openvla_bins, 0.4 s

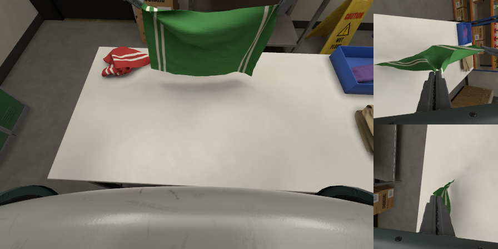R 276 -339 509, 1 9 100, -5 99 -9, 2. L -143 -364 522, 78 32 53, 62 -32 -72, 2. Base. Head 0 63. Camera 1461, 0 -45 -89

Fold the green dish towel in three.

128 128 128 128 128 128 1 128 128 127 128 129 127 0 128 128 128 128 128
